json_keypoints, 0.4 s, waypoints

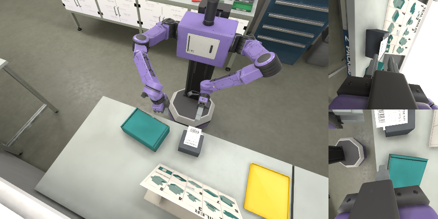R 613 -55 168, -3 25 -97, 99 11 0, 0. L 546 120 102, 96 4 -26, 26 1 97, 30. Base. Camera 1023 127 958, -47 -21 -86, -38 93 -2
{"right": {"points": [616.4, -85.3, 284.5, 603.0, -55.8, 168.5, 622.9, -53.6, 168.5]}, "left": {"points": [430.3, 115.2, 132.8, 552.6, 120.6, 125.7, 539.6, 120.2, 77.5]}, "base": [0.0, 0.0, 0.000]}

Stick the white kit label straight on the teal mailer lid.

{"right": {"points": [616.5, -85.3, 284.4, 602.9, -55.9, 168.4, 623.0, -53.6, 168.4]}, "left": {"points": [480.2, 118.6, 116.2, 602.5, 124.0, 109.2, 589.5, 123.6, 60.9]}, "base": [-0.2, 0.0, 0.000]}
